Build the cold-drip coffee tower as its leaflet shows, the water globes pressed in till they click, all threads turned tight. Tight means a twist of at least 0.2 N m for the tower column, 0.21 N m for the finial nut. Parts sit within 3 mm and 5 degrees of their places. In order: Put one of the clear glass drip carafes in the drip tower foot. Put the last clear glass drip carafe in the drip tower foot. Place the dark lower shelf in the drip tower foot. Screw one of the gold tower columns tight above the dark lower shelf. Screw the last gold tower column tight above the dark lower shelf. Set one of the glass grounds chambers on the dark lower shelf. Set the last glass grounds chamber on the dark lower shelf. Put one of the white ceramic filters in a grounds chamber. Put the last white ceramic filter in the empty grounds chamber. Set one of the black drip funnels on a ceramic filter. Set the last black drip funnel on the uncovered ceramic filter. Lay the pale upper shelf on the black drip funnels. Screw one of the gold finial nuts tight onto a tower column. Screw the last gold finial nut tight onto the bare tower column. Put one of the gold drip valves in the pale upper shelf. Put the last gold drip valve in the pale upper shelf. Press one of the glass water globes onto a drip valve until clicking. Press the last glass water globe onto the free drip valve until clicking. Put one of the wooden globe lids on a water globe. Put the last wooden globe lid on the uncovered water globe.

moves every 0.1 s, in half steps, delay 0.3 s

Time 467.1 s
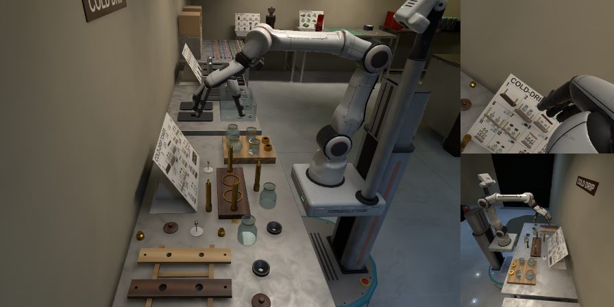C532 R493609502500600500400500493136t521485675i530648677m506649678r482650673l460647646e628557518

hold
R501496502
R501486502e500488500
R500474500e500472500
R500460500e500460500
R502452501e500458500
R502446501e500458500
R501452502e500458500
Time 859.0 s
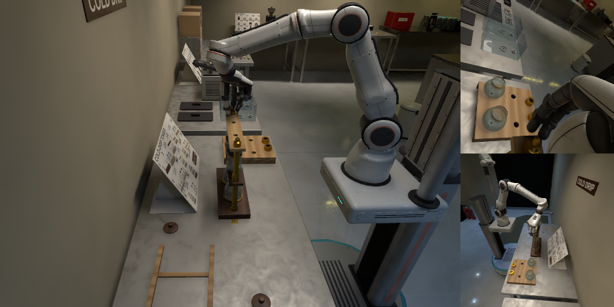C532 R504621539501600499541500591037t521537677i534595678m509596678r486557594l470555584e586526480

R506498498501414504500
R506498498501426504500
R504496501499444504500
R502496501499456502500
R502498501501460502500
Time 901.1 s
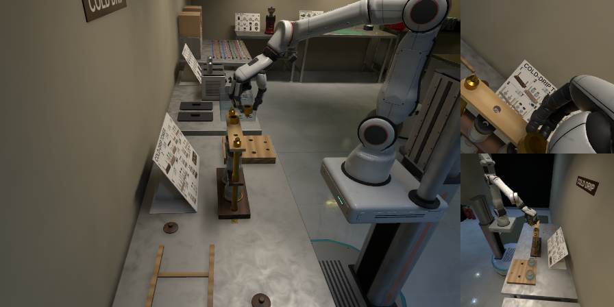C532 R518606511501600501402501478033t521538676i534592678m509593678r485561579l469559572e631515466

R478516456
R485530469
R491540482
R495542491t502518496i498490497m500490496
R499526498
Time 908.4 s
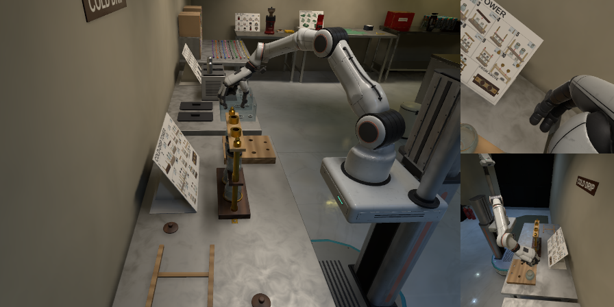C532 R508644605500600499400500491068t521522677i534611678m509611678r486557594l470555584e591548528

R500568508
R499558504
R500538500
R499516498
hold
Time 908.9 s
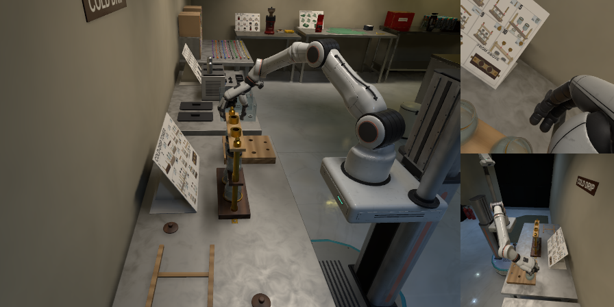C532 R508664610500600499400500493068t521522677i534611678m509611678r486557594l470555584e589560535

R501496498502500499500
hold
hold
hold
hold
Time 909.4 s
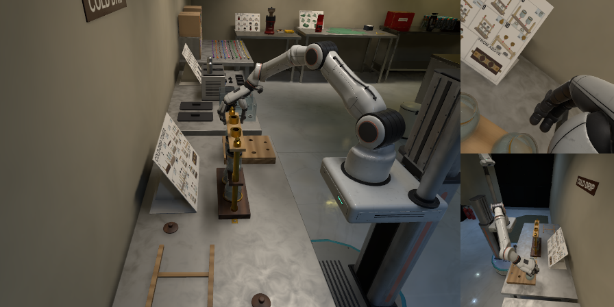C532 R508668610500600500400500493068t521522677i534611678m509611678r486557594l470555584e588562536

R501496496
hold
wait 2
R502514499
R502528499
R501532498
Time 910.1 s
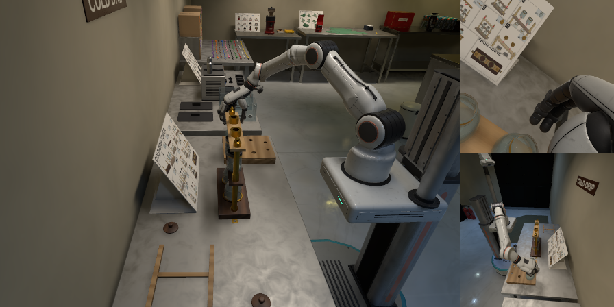C532 R507668610500600500400500493068t521522677i534611678m509611678r486557594l470555584e588561536

R501524498
R501516498
R501508498
hold
hold
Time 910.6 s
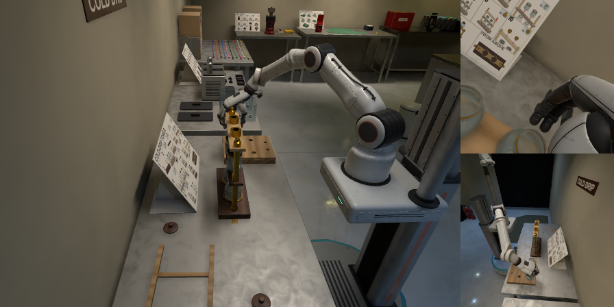C532 R508675610500600500400500493068t521522677i534611678m509611678r486557594l470555584e587564537

R502498499
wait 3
Rt501506500i500494500m500494500
hold
Ri500494500
Rt500504500i500494500m500494500
Rt500504500i500494500m500494500
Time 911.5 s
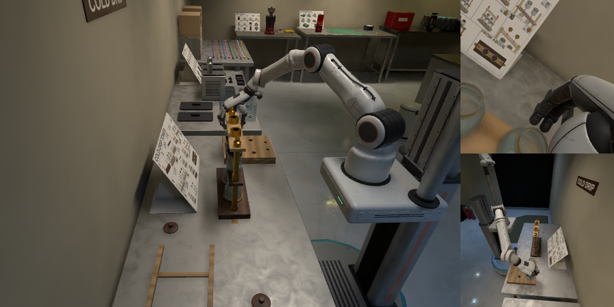C532 R508675610500600500400500493066t521523677i534610678m509610678r486557594l470555584e587565538

Rt500504500i500494500m500494500
Rt500505500i500494500m500494500
Rt500505499i500497499m500497499
Rt501518496i499492498m500493497r500501496l500501498
Rt502529492i498487496m499488495r500500496l501501496
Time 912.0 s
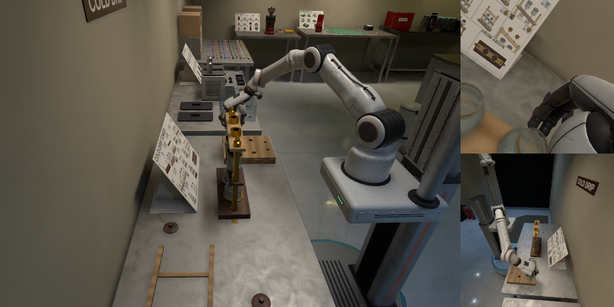C532 R508675610500600500400500493049t522530677i534600678m509601678r486557594l470555584e587565538

R501490498t502532491i498485496m499486495r500500496
R501476498t503532492i498483496m499484495r500500496l501501496
R501454498t503531492r500500496l501501497
R501434496r500501496l501501497
R502418491r500501496l500501497
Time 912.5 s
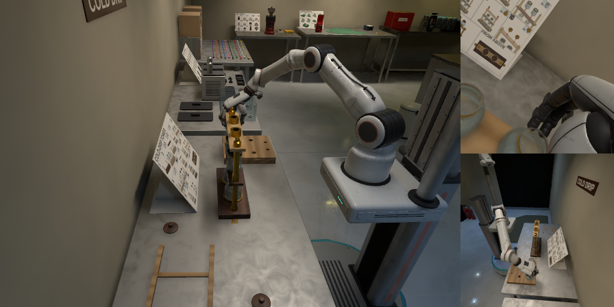C532 R508675610500600500400500493045t521533676i534599678m509599678r486557590l470556581e587565537

R500406485
R500404479r500501496l500501497
R501406473
R501408466r499501497l500501497
R499408461
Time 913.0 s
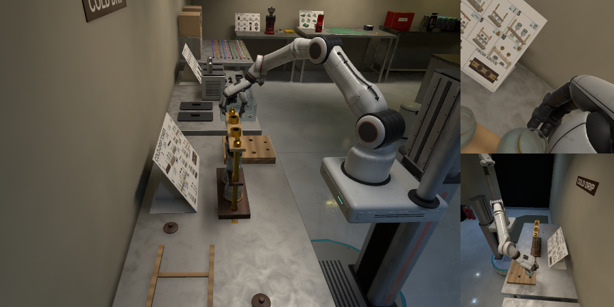C532 R507655608500600501400500493045t521533677i534598678m509599678r486558584l470558576e590555533

R500410454r499502498
R502412446
R501414437
R500416432
R499420428
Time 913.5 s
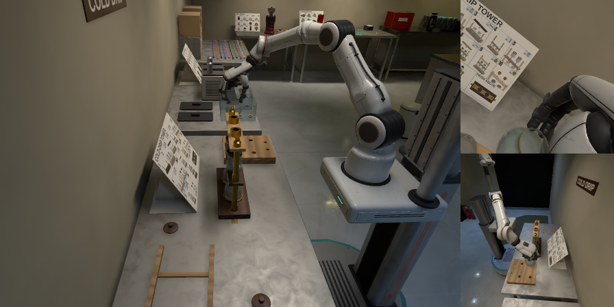C532 R507631598500600501400500494045t521533677i534598678m509599678r485560580l469559573e593542522

R499422421
R500428417
R501432415
R500434411
R499436407
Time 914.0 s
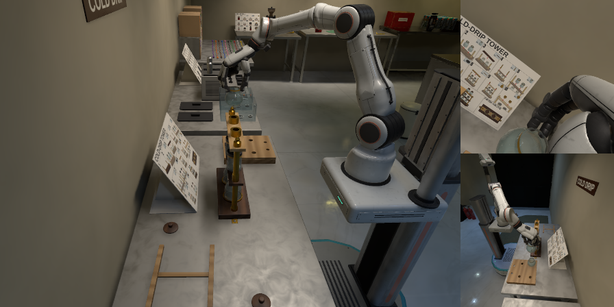C532 R507610580500600501400500494045t521533677i534598678m509599678r485560580l469559572e600528506

R499438405
R498442403
R499444401
R500450402
R499458407
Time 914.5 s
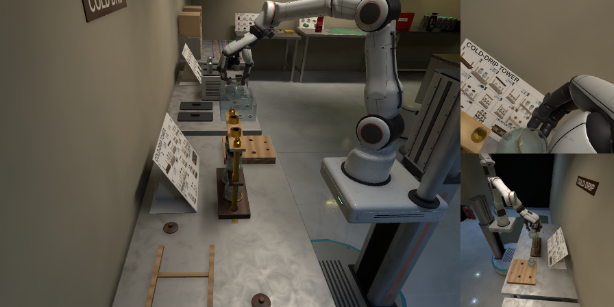C532 R507593556500600501400500494045t521533677i534598678m509599678r485560580l469559572e609519489

R499468415
R500480423
R500492434
R499508444
R499524459
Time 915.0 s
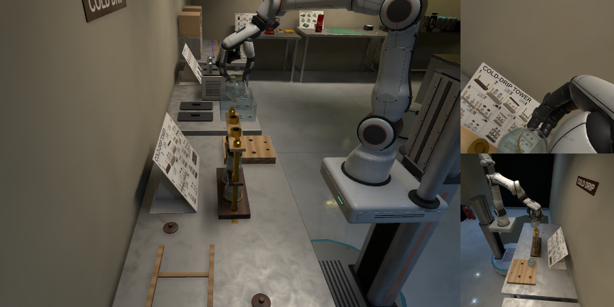C532 R507583531500600501400500494045t521533677i534598678m509599678r485560580l469559572e619515475

R501538473
R502542485
R502534493
R501518498
hold
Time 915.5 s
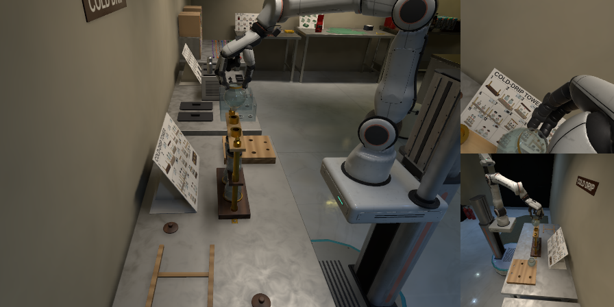C532 R507588520501600501400501493045t521533677i534598678m509599678r485560580l469559572e625515470

hold
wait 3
R501498502
hold
hold
hold
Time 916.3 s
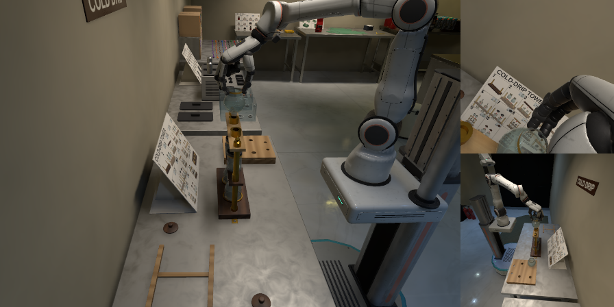C532 R507592519500600500400500493045t521533677i534598678m509599678r485560580l469559572e625515470

R501504498
R501508498
R499510498
R500510500
R502514499
R502516499
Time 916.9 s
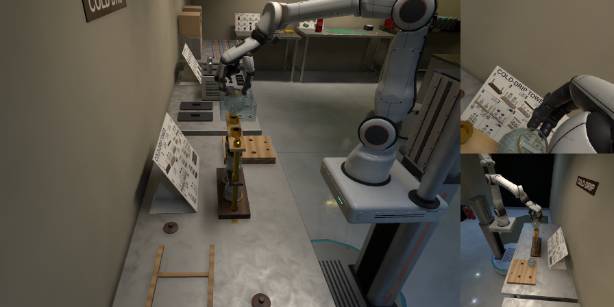C532 R507593519500600500400500493045t521533677i534598678m509599678r485560580l469559572e624515470

R502514499
R502508499
hold
R502500499
hold
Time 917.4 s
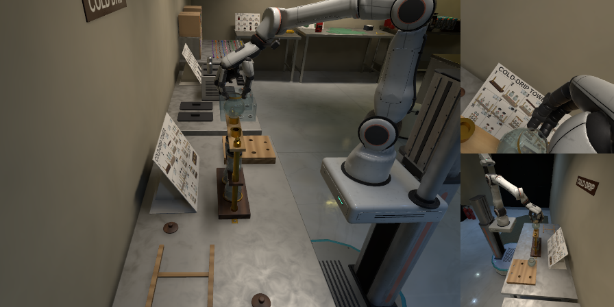C532 R506597519500600500400501493045t521533677i534598678m509599678r485560580l469559572e624515470

hold
R500508500
R500514500
R502520499
R502526499
R502528499
R502530499
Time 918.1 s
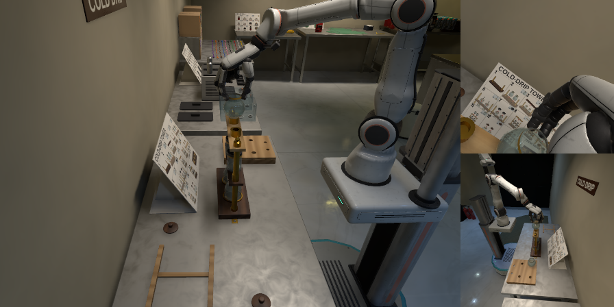C532 R506598519500600501400500493044t521533676i534598678m509599678r485560580l469559572e624515470

hold
hold
R500518500
R502508499
R502498499
R502490499
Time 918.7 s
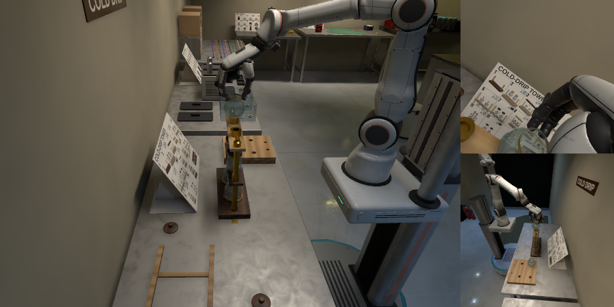C532 R507598519500600501400500494044t521533676i534598678m509599678r485560580l469559572e624515470

R500484500
R500480500
R502484499
R502490499
hold
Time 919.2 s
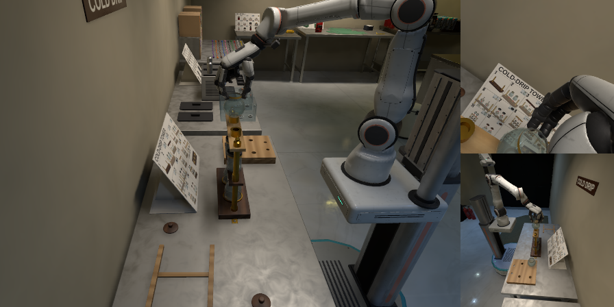C532 R506596519500600500400500493045t521532677i534598678m509599678r485560580l469559572e624515470

R500496500
R502496499
hold
hold
hold
R500502500498500499500
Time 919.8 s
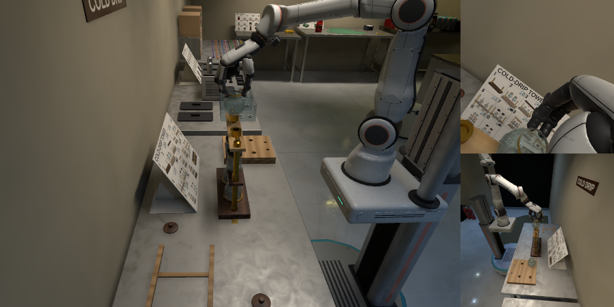C532 R506595519500600500400500493045t521532677i534598678m509599678r485560580l469559572e624515470

R500506500
R500510500
R502510499
R502508499
R502504499
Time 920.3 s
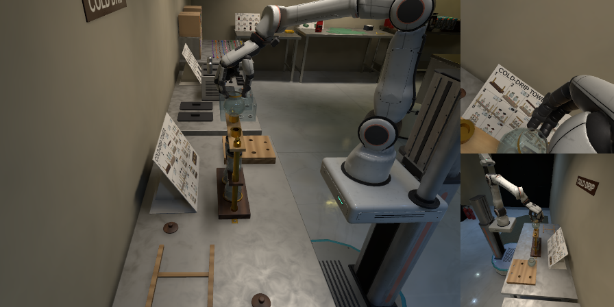C532 R506596519501600499400501493045t521532677i534598678m509599678r485560580l469559572e623515471

R502502499
hold
hold
R500500500t501516497i499492499m500492498
Rt500499500i500499500m500499500
Ri500501500m500501500
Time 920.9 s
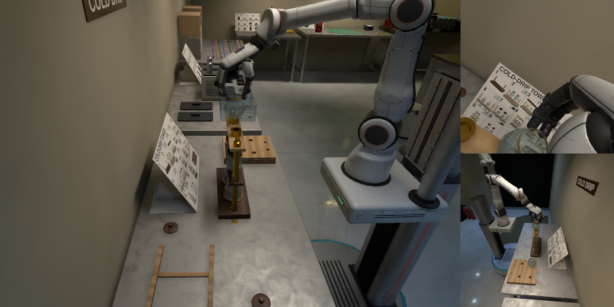C532 R506598519501600499400501493045t521532677i534598678m509599678r485560580l469559572e623515471

Rt500499500i500502500m500502500
Rt500499500i500503500m500503500
Rt500498500i500503500m500503500
Rt500495500i500506500m500506500r500499502l501498503
Rr500497509l501496505
Rt500498500l501497508
Rr500499505l500499504
R502490499t500497500i500504500m500504500r500500503l501500502
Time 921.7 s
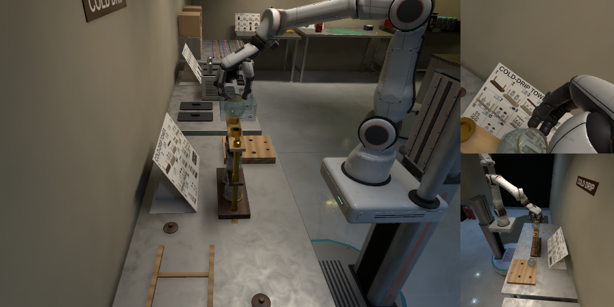C532 R506598519501600499400501493054t521528677i534603678m509604678r485560580l469559573e623515471

R502476499t500496500i500505500m500505500r500500503l501500502
R502466506
R504462513r500500503l500500502
R504474528r500500503l500500503
R503496541
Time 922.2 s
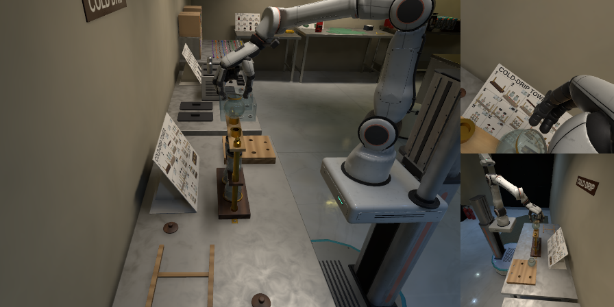C532 R506596519501600499400501493065t521523677i534609678m509610678r486557590l470556580e623515471

R503524557
R506544573
R508558583
R507566585
R506570581502500501500
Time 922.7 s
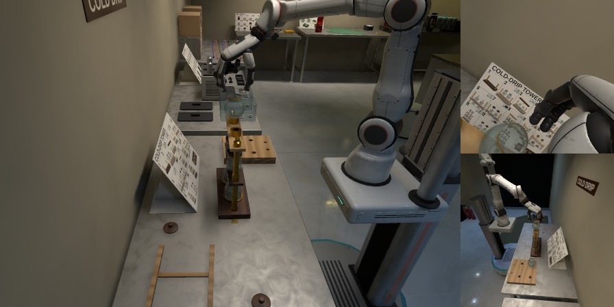C532 R507593528501600499400501493069t521522677i534611678m509612678r486557594l469555584e620515474

R507574579
R508576575
R508578573
R506582567
R504584561
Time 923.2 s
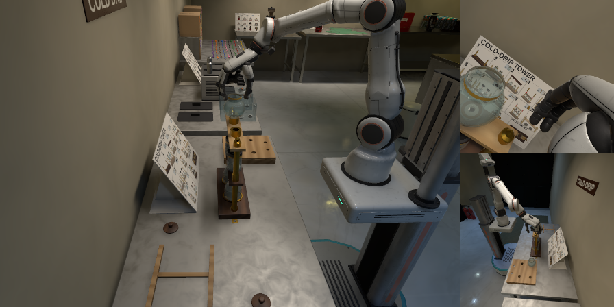C532 R508611550501600499400501493069t521522677i534611678m509612678r486557594l469555584e609519487

R505586555
R505588548
R502586539
R502588531
R503588524
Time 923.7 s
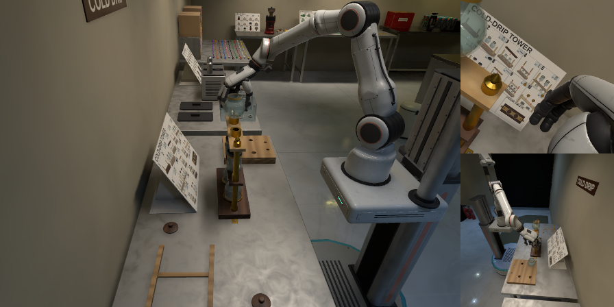C532 R509633568501600499400501493069t521522677i534611678m509612678r486557594l469555584e600527503

R502590516
R503584510
R501566504
R500540500
hold
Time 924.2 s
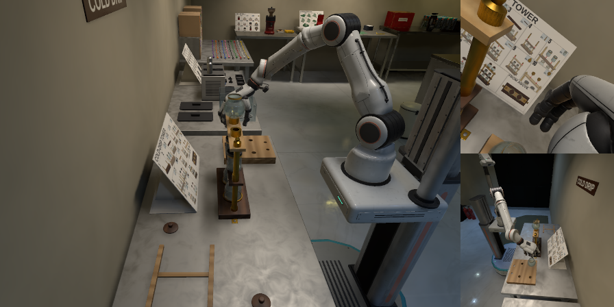C532 R510658577501600499400501493069t521522677i534611678m509612678r486557594l469555584e593537515

R501500496502500501500
hold
hold
R501512498
R501526498
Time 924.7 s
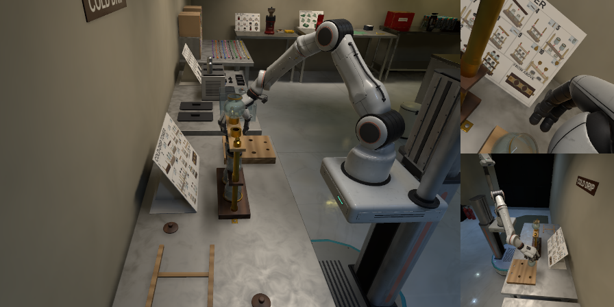C532 R510668578501600500400501493069t521522677i534611678m509612678r486557594l469555584e591541519

R501532498
R499524498
R501516498
R501508498
R501502498
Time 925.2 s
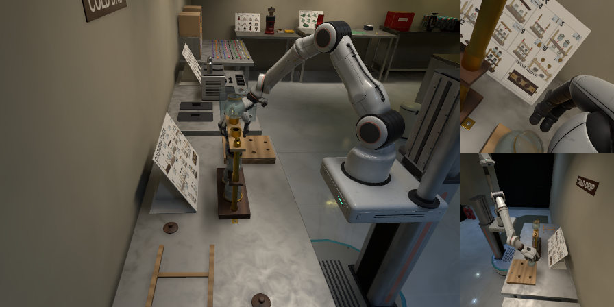C532 R510673578501600500400501493069t521522677i534611678m509612678r486557594l469555584e589543521

hold
hold
hold
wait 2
R501496498
hold
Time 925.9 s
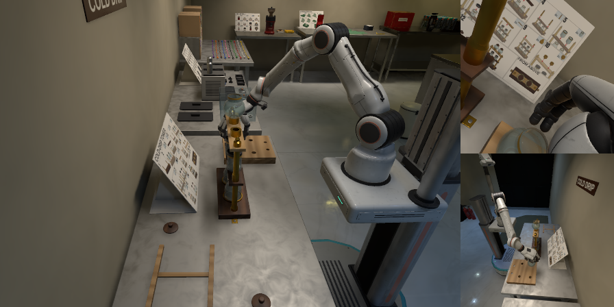C532 R510675578500600500400500493069t521522677i534611678m509612678r486557594l469555584e589544522

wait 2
Rt500506500i500494500m500494500
hold
Ri500494500m500494500
Rt500504500i500494500m500494500
Rt500504500i500494500m500494500
Rt500504500i500493500m500494500
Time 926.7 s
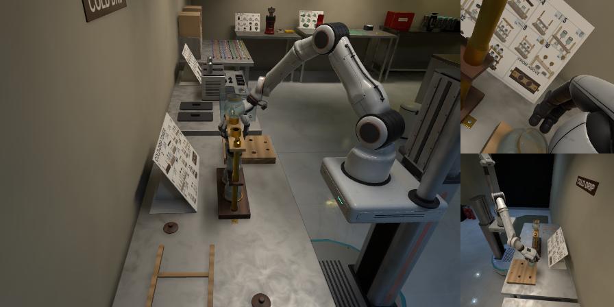C532 R510675577500600500400500493060t521525677i534607678m509607678r486557594l469555584e589544521

Rt500505500i500493500m500494500
Rt500501500i500498500m500499500
Rt501512498i499494499m500495498r500500498l501500499
Rt502524494i498489497m500490496r500500496l501501496
Rt503533491i498484495m500485494r500500496
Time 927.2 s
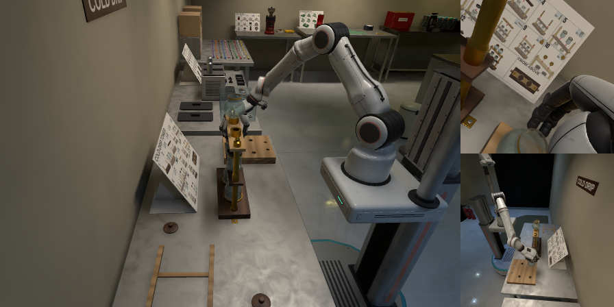C532 R510675577500600500400500493048t521530677i534599679m509600679r486557594l469555584e589544521

Rt503531492r500500496l501501496
R501490498t503532492i498482496m499483495r500500496l501501497
R501476498i497483496m499484495r500501496l501501497
R501456498t503532491r500501496l500501497
R503436497
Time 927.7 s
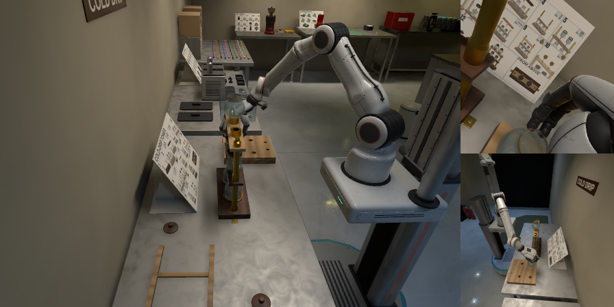C532 R510675577500600500400500493044t521532676i534597678m509599678r486557590l470556580e589544521

R509422493r500501496l500501497
R513414488
R519414484r500501496l500501497
R525416479
R534420472r499502498l500501498
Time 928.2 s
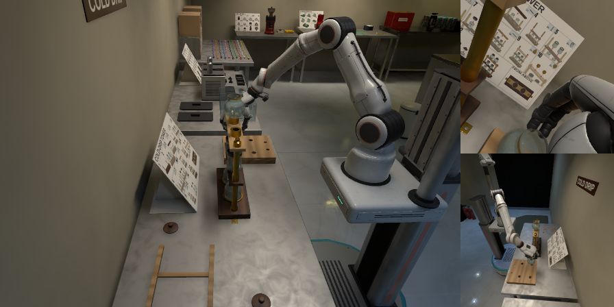C532 R511663577500600501400500493044t521532677i534597678m509598678r486558584l470558576e592538516

R540422466
R547426460
R554430456
R561434450
R566438446
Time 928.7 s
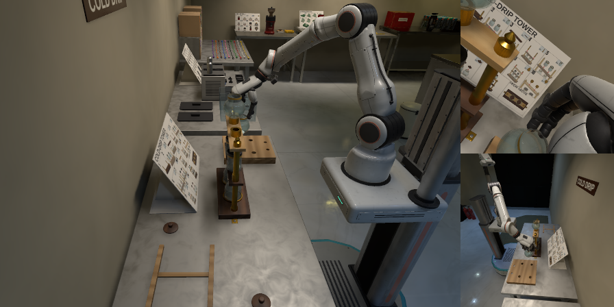C532 R518641571500600501400500493044t521532677i534597678m509598678r486560580l469560572e602526504

R567444444
R570444439
R567448436
R558452438
R544454442497500497500
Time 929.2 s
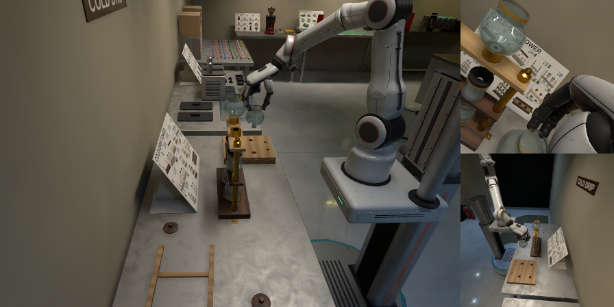C532 R534624558499600501400499493044t521532677i534597678m509598678r485560580l469560572e617517485

R536454442
R525454441
R515452440
R504450441
R494450440
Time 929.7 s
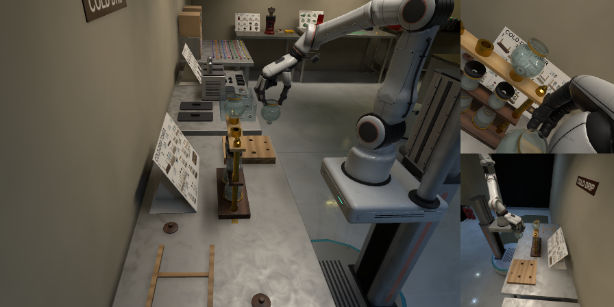C532 R548611542499600502400499494044t521532677i534597678m509598678r485560580l469560572e630515463

R482452441
R470452444
R460454447
R452456447
R443454443
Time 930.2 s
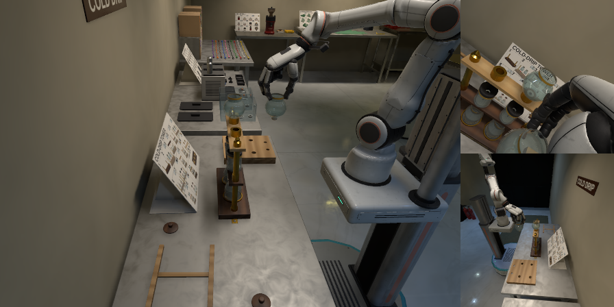C532 R548598526500600501400500494044t521532677i534597678m509598678r485560580l469560572e640518450

R433452444
R426454442
R424460442
R427470446
R432482450
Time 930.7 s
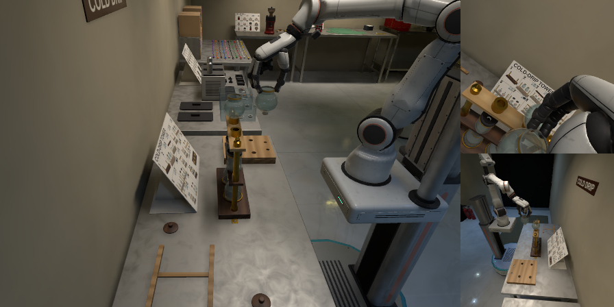C532 R535586511501600501400501494044t521532677i534597678m509598678r485560580l469560572e646518453

R440496456
R450508462
R461522471
R471536479
R484546488
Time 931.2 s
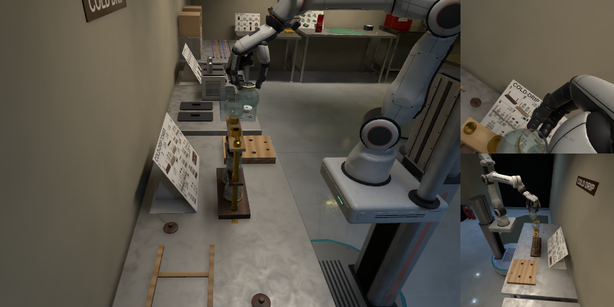C532 R516580497502600501400502493044t521532677i534597678m509598678r485560580l469560572e641516462

R492550494
R499540498
hold
R502502501
hold
